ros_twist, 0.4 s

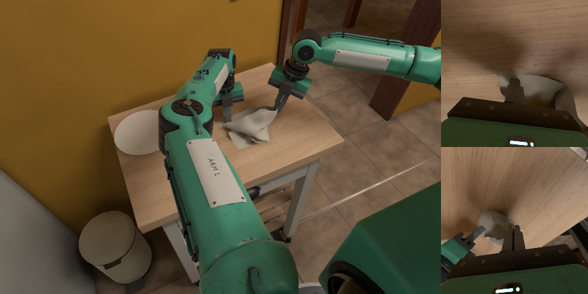R 646 -101 961, 3 29 -96, -77 -61 -21, 2. L 729 34 895, -18 1 -98, -22 -98 3, 0. Camera 92 293 1620, 58 -20 -79, -40 -91 -6

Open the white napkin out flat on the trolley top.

right_twist: {linear: {x: 0.001, y: 0.001, z: -0.001}, angular: {x: 0.00, y: 0.00, z: 0.00}}
right_gripper: {position: 0.003}
left_twist: {linear: {x: 0.000, y: -0.002, z: 0.026}, angular: {x: 0.03, y: 0.00, z: 0.00}}
left_gripper: {position: 0.006}
